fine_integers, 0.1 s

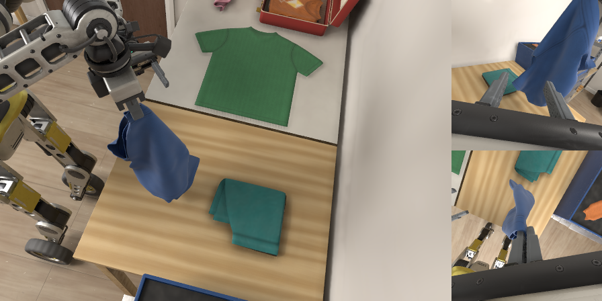R 512 -75 1269, 17 0 -98, 64 -76 11, 3. L 461 123 1089, 73 -66 -14, -67 -74 0, 60. Base. Camera 729 -440 1836, -5 50 -86, 97 23 8
51249,-7495,126880,28843,10566,2509,295,46087,12267,108864,19281,-7426,16814,5961,0,0,0

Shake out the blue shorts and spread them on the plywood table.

51743,-7709,126827,29318,9419,2799,0,46018,11687,109204,19601,-8387,17036,5961,21,3,0
